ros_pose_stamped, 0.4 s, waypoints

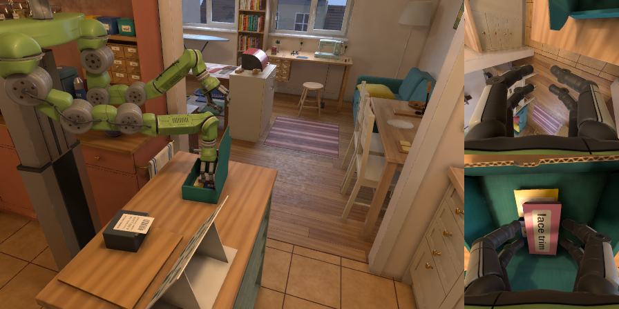R 624 48 50, 5 -9 -99, 1 100 -9, 66, tips 18 -41 147, 18 41 147, -18 41 147, -18 -41 146. L 633 281 298, 57 0 -82, -82 -1 -57, 26, tips 18 21 147, 18 -21 147, -18 -21 147, -18 21 147. Base. Camera 883 -1007 808, -13 85 -51, 98 17 3
right_pose: {position: {x: 0.6236, y: 0.0481, z: 0.0500}, orientation: {x: 0.005, y: 0.999, z: -0.044, w: 0.025}}
right_gripper: {position: 0.0658}
right_thumb: {thumb_x: 0.0185, thumb_y: -0.0408, thumb_z: 0.1466}
right_index: {index_x: 0.0184, index_y: 0.0409, index_z: 0.1466}
right_middle: {middle_x: -0.0184, middle_y: 0.0412, middle_z: 0.1468}
right_ring: {ring_x: -0.0184, ring_y: -0.0407, ring_z: 0.1464}
left_pose: {position: {x: 0.6326, y: 0.2809, z: 0.2982}, orientation: {x: -0.678, y: 0.671, z: -0.212, w: 0.213}}
left_gripper: {position: 0.0262}
left_thumb: {thumb_x: 0.0185, thumb_y: 0.0211, thumb_z: 0.1465}
left_index: {index_x: 0.0184, index_y: -0.0211, index_z: 0.1468}
left_middle: {middle_x: -0.0184, middle_y: -0.0211, middle_z: 0.1468}
left_ring: {ring_x: -0.0184, ring_y: 0.0212, ring_z: 0.1467}
base: {forward: 0.0000, left: 0.0000, turn_left: 0.000}

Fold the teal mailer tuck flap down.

right_pose: {position: {x: 0.6177, y: 0.0279, z: 0.1054}, orientation: {x: 0.012, y: 0.999, z: 0.002, w: 0.047}}
right_gripper: {position: 0.0657}
right_thumb: {thumb_x: 0.0184, thumb_y: -0.0413, thumb_z: 0.1466}
right_index: {index_x: 0.0184, index_y: 0.0405, index_z: 0.1466}
right_middle: {middle_x: -0.0184, middle_y: 0.0414, middle_z: 0.1468}
right_ring: {ring_x: -0.0184, ring_y: -0.0415, ring_z: 0.1465}
left_pose: {position: {x: 0.6323, y: 0.2582, z: 0.2949}, orientation: {x: -0.675, y: 0.674, z: -0.209, w: 0.215}}
left_gripper: {position: 0.0265}
left_thumb: {thumb_x: 0.0185, thumb_y: 0.0210, thumb_z: 0.1471}
left_index: {index_x: 0.0184, index_y: -0.0215, index_z: 0.1469}
left_middle: {middle_x: -0.0184, middle_y: -0.0214, middle_z: 0.1469}
left_ring: {ring_x: -0.0184, ring_y: 0.0212, ring_z: 0.1471}
base: {forward: 0.0001, left: -0.0001, turn_left: -0.001}
